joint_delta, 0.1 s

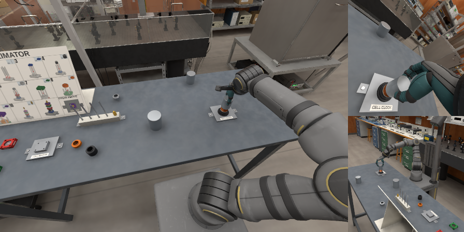R joints -54 -39 -66 120 -60 50 41, 402 -205 95, -1 -1 -100, 87 -50 0, 34, tips 12 13 104, 20 59 105, 5 59 105. Torso joints 454. Base. Camera 13 140 541, 61 -15 -78, -23 -97 0

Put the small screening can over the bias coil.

R493502473528472467525485t502523495i498488497m500489497 B500500500
